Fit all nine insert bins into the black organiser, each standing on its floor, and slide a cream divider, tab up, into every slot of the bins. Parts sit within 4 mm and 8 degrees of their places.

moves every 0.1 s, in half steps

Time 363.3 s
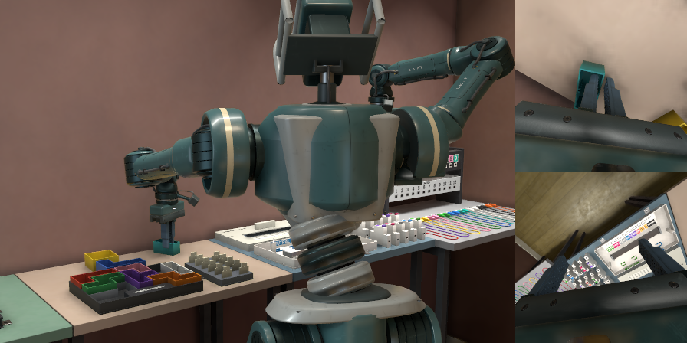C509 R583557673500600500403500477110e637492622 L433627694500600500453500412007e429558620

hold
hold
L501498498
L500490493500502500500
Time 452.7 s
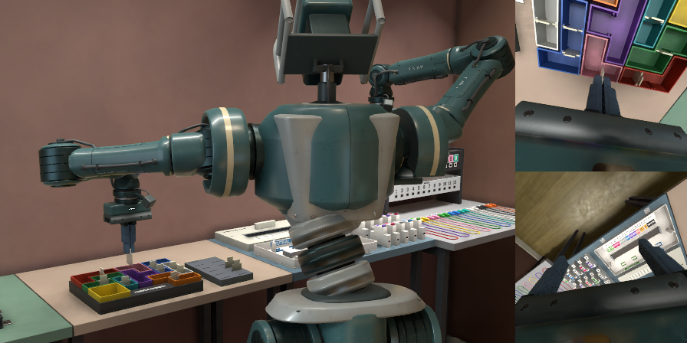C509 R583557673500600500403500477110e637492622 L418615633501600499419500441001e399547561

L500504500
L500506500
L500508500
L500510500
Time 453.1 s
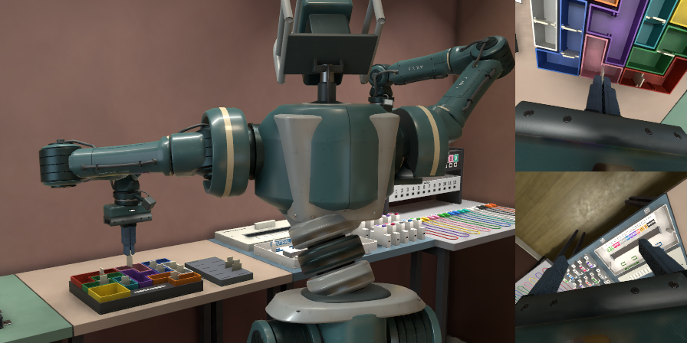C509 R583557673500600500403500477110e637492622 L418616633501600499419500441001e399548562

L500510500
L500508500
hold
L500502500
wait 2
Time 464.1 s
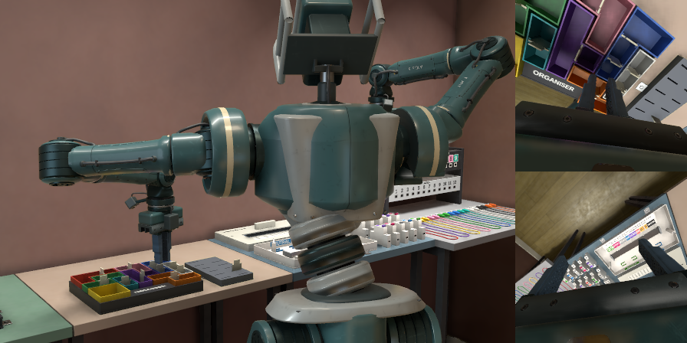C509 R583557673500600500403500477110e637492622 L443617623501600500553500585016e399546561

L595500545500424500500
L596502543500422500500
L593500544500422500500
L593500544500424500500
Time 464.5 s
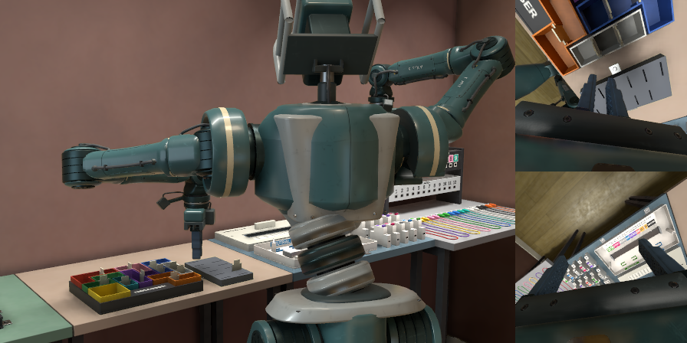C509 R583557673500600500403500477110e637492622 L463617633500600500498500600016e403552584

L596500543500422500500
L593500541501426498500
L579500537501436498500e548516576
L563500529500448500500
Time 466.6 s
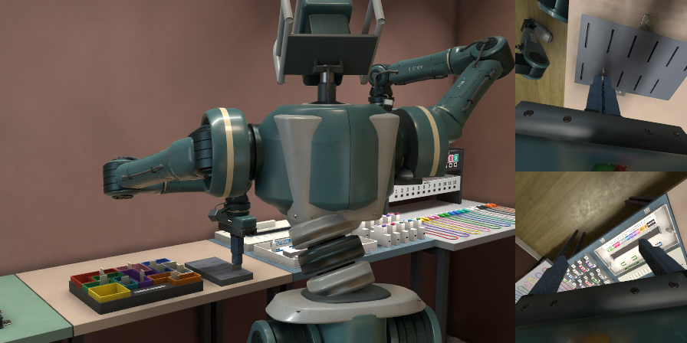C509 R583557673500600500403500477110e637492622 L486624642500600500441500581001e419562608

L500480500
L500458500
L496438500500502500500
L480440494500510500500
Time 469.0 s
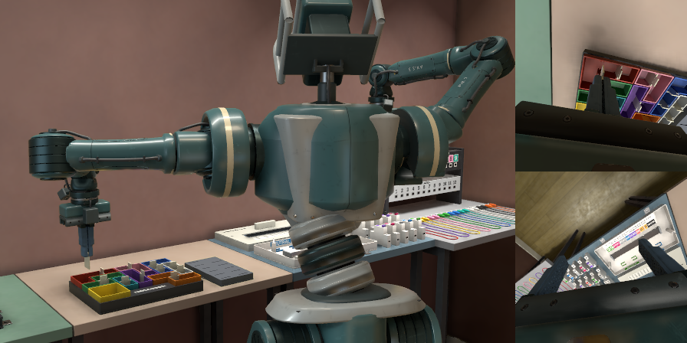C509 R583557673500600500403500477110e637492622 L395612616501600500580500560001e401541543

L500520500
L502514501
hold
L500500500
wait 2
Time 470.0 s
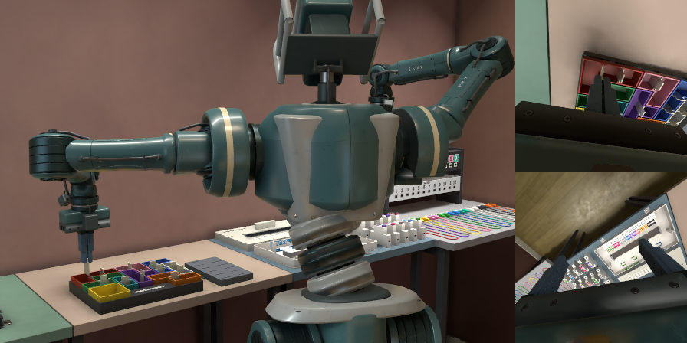C509 R583557673500600500403500477110e637492622 L395616616501600500580500559001e401541543

L500510500
L500510500
hold
hold
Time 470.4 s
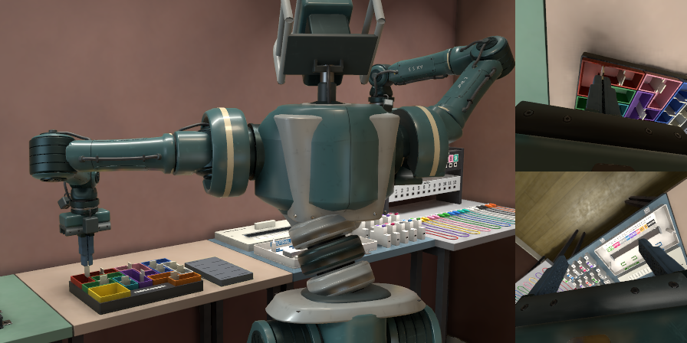C509 R583557673500600500403500477110e637492622 L395618616501600500580500559001e401541544

hold
L500514500
L500530500
L500534500
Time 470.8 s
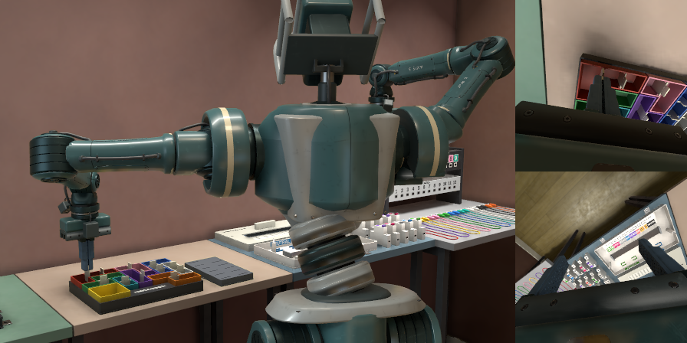C509 R583557673500600500403500477110e637492622 L395621616501600500580499559001e400542545

L499530502
L500520500
L500510500
hold
L498502499
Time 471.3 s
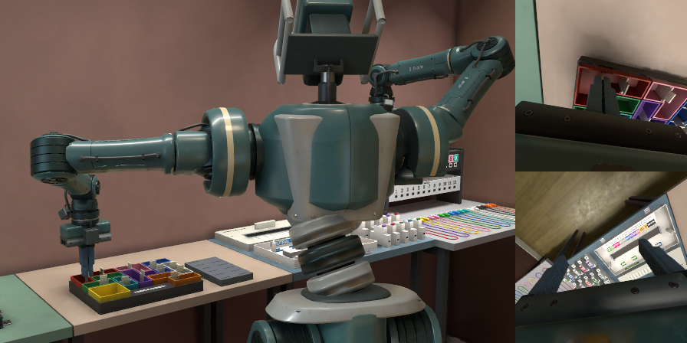C509 R583557673500600500403500477110e637492622 L395624616501600500580499559001e400542546

hold
hold
L500502500500500500515
L500500500
hold
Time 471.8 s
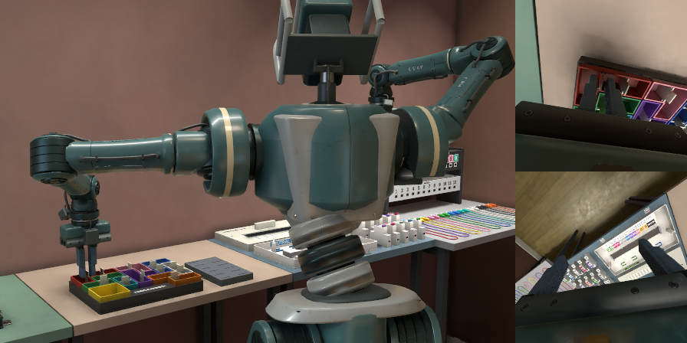C509 R583557673500600500403500477110e637492622 L395625616501600500580499559016e400542546

hold
L500496500
L500490500
L503474499
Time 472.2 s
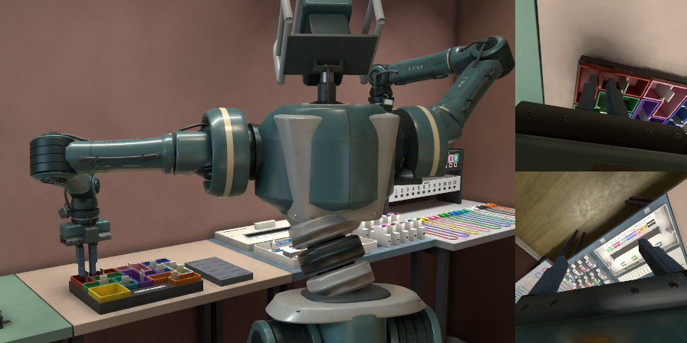C509 R583557673500600500403500477110e637492622 L395623616501600500580499559016e400542545

L509450501
L526428500500500500540
L552412500500500500540
L573408502500500500540
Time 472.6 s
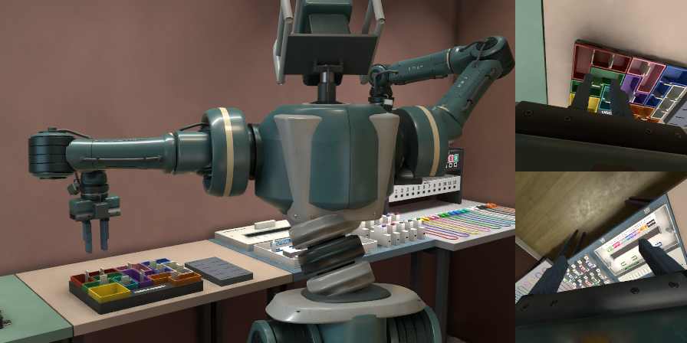C509 R583557673500600500403500477110e637492622 L404606616500600501580499559032e401540542

L587412502500500500540
L597428501499500497540
L599452502499500497540
L593474503498500499540
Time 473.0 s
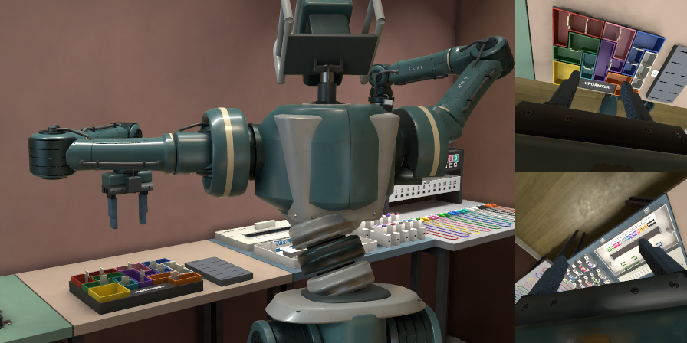C509 R583557673500600500403500477110e637492622 L424592616500600501581499559068e401540543

L582490503498500499540
L561498501501500498537
L536502500
L516502501
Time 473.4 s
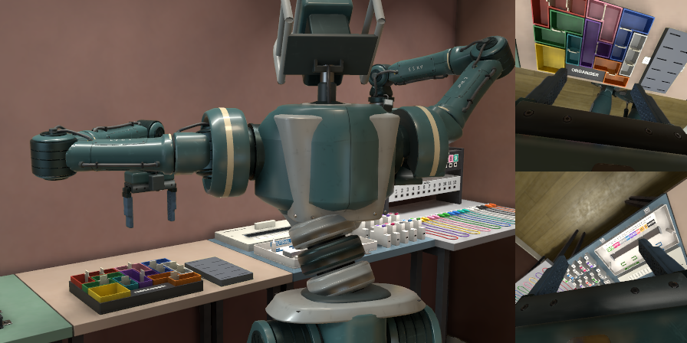C509 R583557673500600500403500477110e637492622 L435592616501600501580499559104e400541548

hold
hold
hold
hold
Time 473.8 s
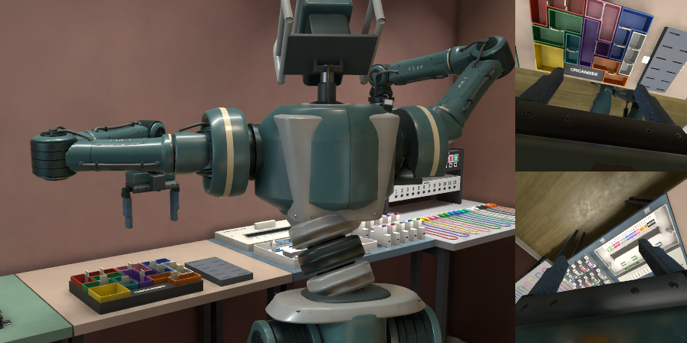C509 R583557673500600500403500477110e637492622 L435592616501600501581499559110e400541549

hold
hold
hold
hold
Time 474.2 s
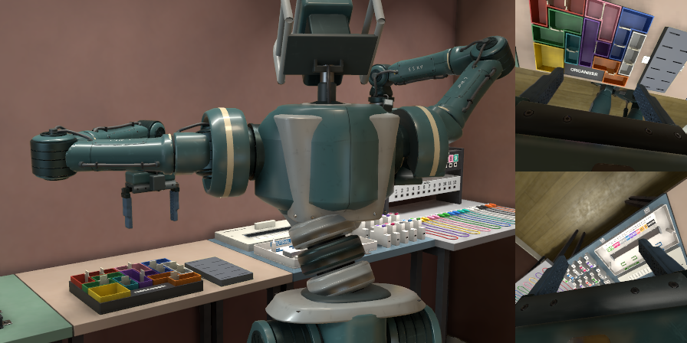C509 R583557673500600500403500477110e637492622 L435592616501600501580499559110e400541549

done
